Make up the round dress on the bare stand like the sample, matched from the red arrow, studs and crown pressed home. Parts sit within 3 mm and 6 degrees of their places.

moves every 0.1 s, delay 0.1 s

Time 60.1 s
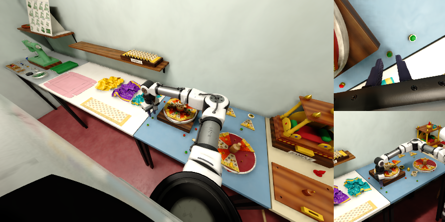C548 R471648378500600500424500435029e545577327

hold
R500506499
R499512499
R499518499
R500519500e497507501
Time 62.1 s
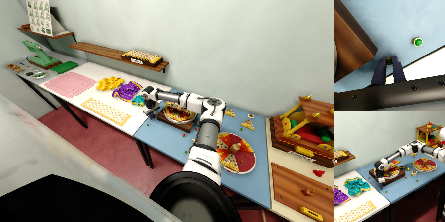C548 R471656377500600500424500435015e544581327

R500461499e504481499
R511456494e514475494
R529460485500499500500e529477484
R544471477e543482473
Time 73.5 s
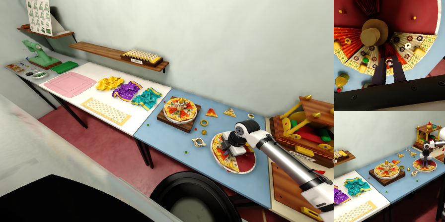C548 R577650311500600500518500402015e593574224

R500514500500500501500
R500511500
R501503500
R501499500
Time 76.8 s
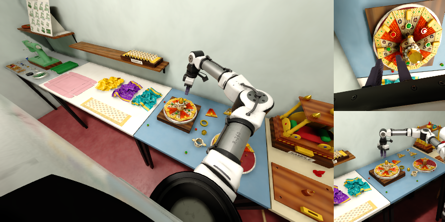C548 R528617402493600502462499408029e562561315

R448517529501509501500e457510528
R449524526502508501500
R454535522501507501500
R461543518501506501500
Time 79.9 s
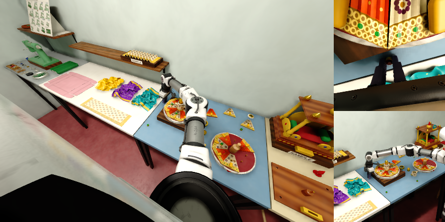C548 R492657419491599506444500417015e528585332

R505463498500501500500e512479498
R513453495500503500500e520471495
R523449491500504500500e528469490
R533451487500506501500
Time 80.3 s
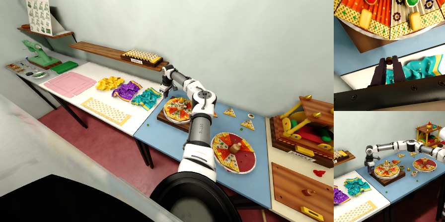C548 R497637417492599507441501419015e537572330

R541460482499508501500
R547469478499510500500
R550478474499511500500e543483473
R551485471499511500500e544486467
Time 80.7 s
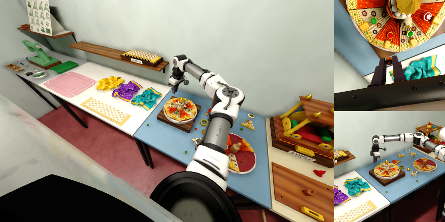C548 R516623408492599508430500428015e555564320

R552491469499511500500e542490465
R551497466499512500500e540493462
R550500465500512500500e538494459
R548504462500512500500e535497458
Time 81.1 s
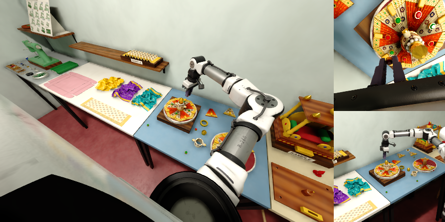C548 R536621396494599509420500440015e569562309

R546507461499512500500e532501456
R544510459499512501500e529502455
R542512457499511501500e526502453
R540513455499511500500e523502451
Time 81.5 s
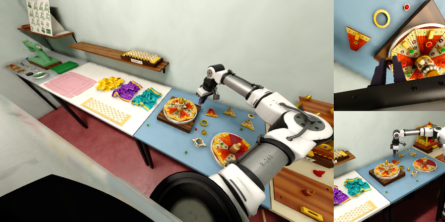C548 R555624379495599510411500455015e583561290

R538515455499512500500e519503453
R536517454500512500500e516504452
R534518453500511500500e513504450
R532519451500511500500e510505449
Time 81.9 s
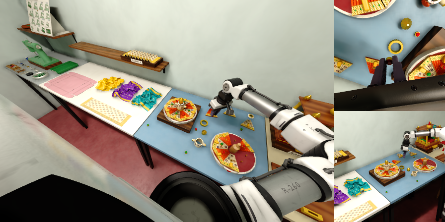C548 R571631360497599511404500471015e592563269

R530521450499511500500e507506449
R527522453499510500500e504507453
R523522457499509500500e501507458
R517519466500507500500e499505468
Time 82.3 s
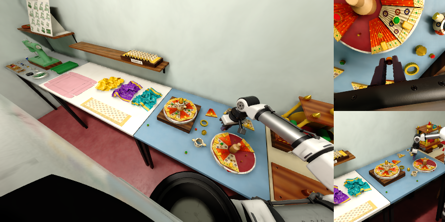C548 R584640340499599511401500486015e595565247

R510514478500504500500e499505479
R505508489500502500500
hold
hold
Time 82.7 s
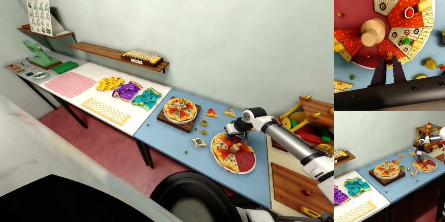C548 R588645331499599511400500492015e595567237

hold
R499504500
R498508499
R498511499
R500511500
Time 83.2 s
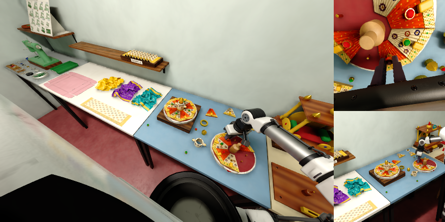C548 R588647331499599511400500492015e595568237

R500511501
R500512500
R500512500
R500513500
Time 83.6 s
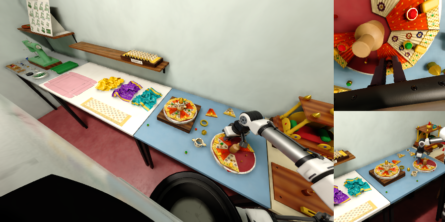C548 R588650331500599511400500492015e596571237

R500508500
R500502500
R500500500
hold
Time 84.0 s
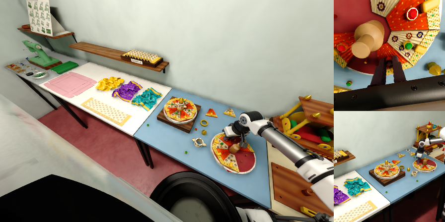C548 R588650331499599511400500492015e595571237

hold
R500500500500500500514
hold
hold
hold
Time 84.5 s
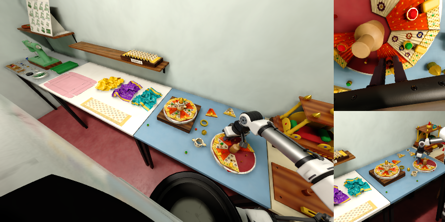C548 R588650331499599511400500492025e595571237

R500496500e500494500
R500489500
R497481504499496500500
R492474510499489500500
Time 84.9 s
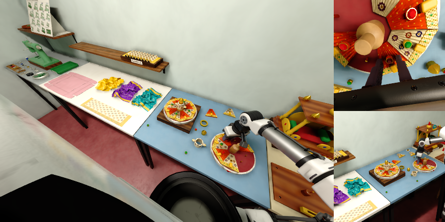C548 R588649331499599511400500492029e595570237

R485474519499480500500
R478482527499471500500e500492531
R474489532499466500500e500498537
R473492534499465499500e498499541
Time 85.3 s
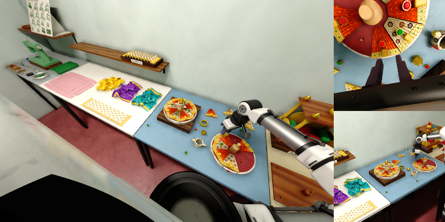C548 R581639338497600509407500465029e595566245

R473493534499464499500e496500543
R473494534499464499500e494502542
R473495534500464499500e492503542
R473495533500464499500e490503541
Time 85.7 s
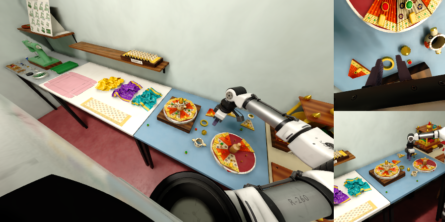C548 R570635353494600504437500422029e594565263

R473495534500464499500e487501542
R473496534500464499500e485502541
R474496534501464499500e483501540
R474496534501464498500
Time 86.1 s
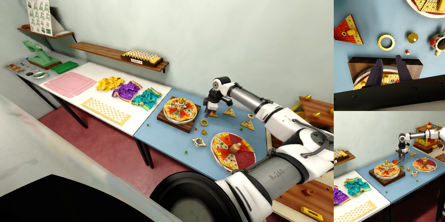C548 R558633367494600500486499401029e588566281

R474496534501464498500
R474497534501464498500e477503537
R474498535501464499500e474501537
R474497535501463499500e472500535
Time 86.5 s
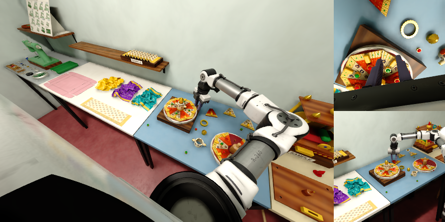C548 R547632382497600498538500408029e579567298

R473497535502463499500e471501533
R473498535502464499500
R475499533502465499500
R477500531502468499500
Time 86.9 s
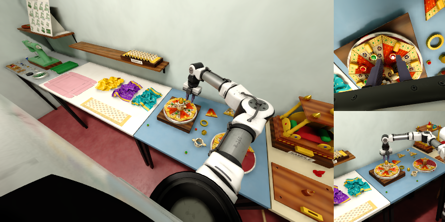C548 R535631396499600498580500440029e566568312

R481500525502474499500
R487501517501482499500
R494501509501491500500e490497507
R498501503501497500500e497498503
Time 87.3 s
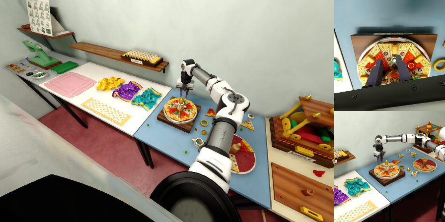C548 R527631407500600499597500475029e555571321

Re501500500
hold
R500500500500500500500
B500499500
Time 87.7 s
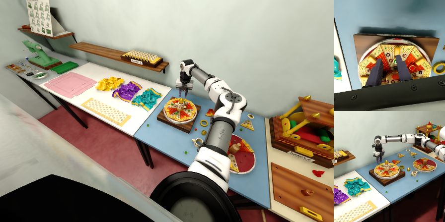C548 R526632408500600500597500478029e554571322

R500500500 B501494500
B501488500
B502482500
B502476500
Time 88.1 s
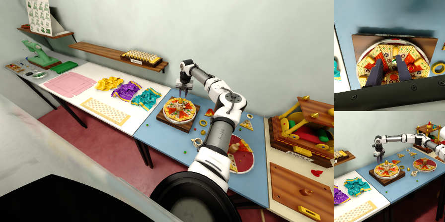C548 R526632408500600500598500478029e555571321

B503471500
B503466501
B503463501
B504460500
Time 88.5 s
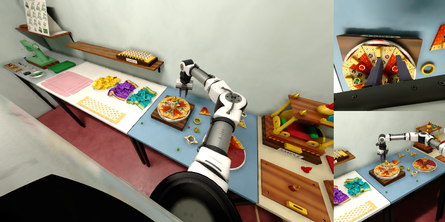C548 R526632408500600500598500478029e554571322

B504459500
B504458500
B504458501
B504460501
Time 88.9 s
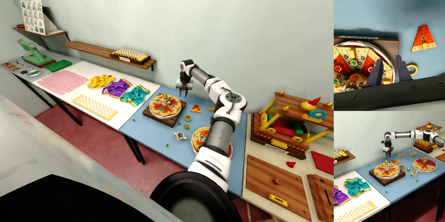C548 R526632408500600500598500478029e554571322

B503462500
B503465500
B503469500
B503474500
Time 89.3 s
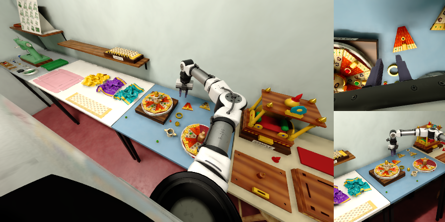C548 R526632408500600500598500478029e554571322

B502480500
B501486501
B501492500
hold
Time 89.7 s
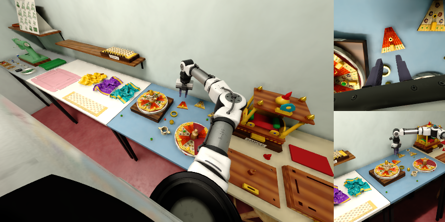C548 R526632408500600500598500478029e554571322

hold
hold
hold
hold
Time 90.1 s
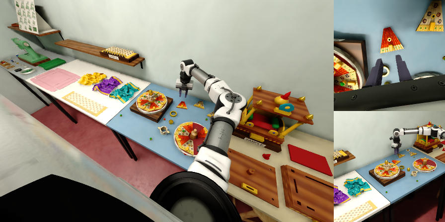C548 R526632408500600500598500478029e554571322

hold
hold
R501506499
R502513498
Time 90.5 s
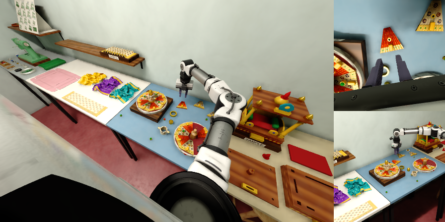C548 R526632408500600500598500478029e554571322

R503525498500501500500
R502534498
R501538499e500518499
R501535499e499515500
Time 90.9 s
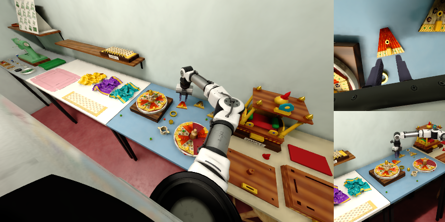C548 R527646407500600500597500477029e555578321

R501529500
R500522500
R500515500
R500509500
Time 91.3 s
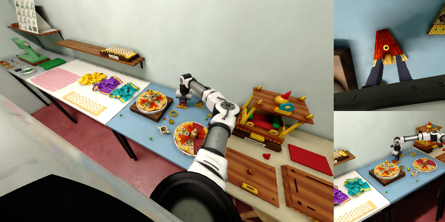C548 R528655407500600500597500477029e554582321

R500504500
hold
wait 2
R500500500500500500471
hold
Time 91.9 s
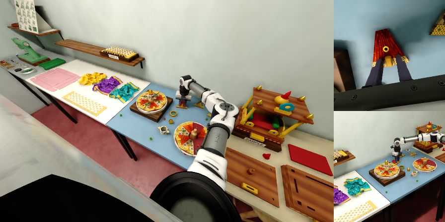C548 R528656407500600500597500477029e554583321

hold
hold
hold
hold
hold
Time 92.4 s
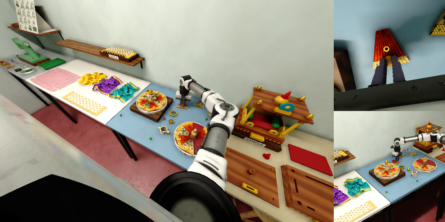C548 R528657407500600500597500477013e554583321

hold
R500496498
R501490495
R503482484500497500500
R506476468499495500500e532483476
R508472454499493501500e541480466
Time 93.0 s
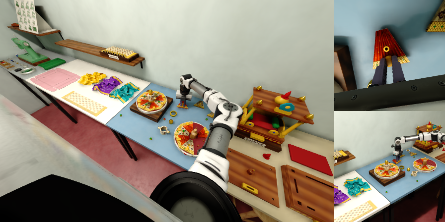C548 R528651402500600500598500480013e562579316

R510471445499492501500e543480460
R510472440499491500500
R510473438499490500500
R511473439499490501500e532481452
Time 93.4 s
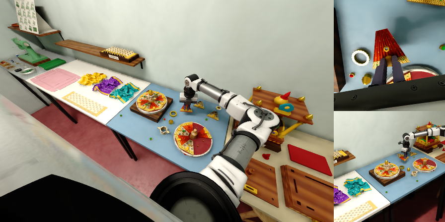C548 R532641382500600501599500490013e575573303

R511475438498491501500e527481452
R510475438498491500500e525484448
R510476438499490500500e521485446
R511477438499490501500
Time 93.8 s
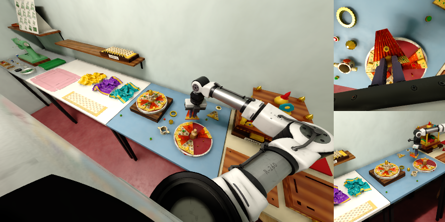C548 R537629357500600501600500504013e588566282

R511477437499490501500
R511479437499490501500e510491437
R511481437499490500500
R508498448499492500500
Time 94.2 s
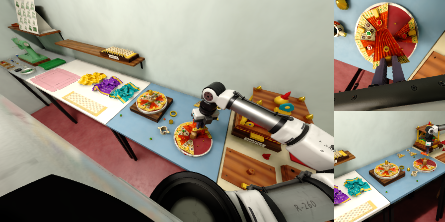C548 R542620330500600501598500518013e594561256

R505528467499495500500
R502550484e502525486
R501556495e502526497
R500547499e502523500
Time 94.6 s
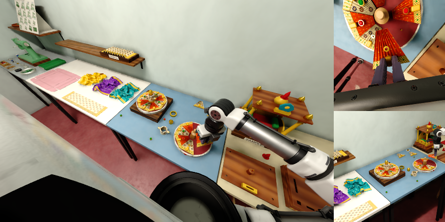C548 R544632314500600500596500526013e596570240

R499532500
R500518500
hold
hold
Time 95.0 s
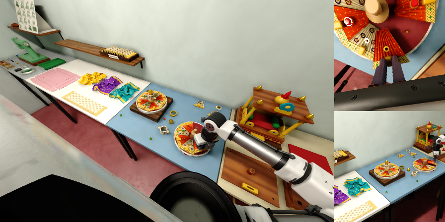C548 R544644314500600500597500526013e596574241

R500500500
hold
R500501500500500501500
R501503501
R502504502
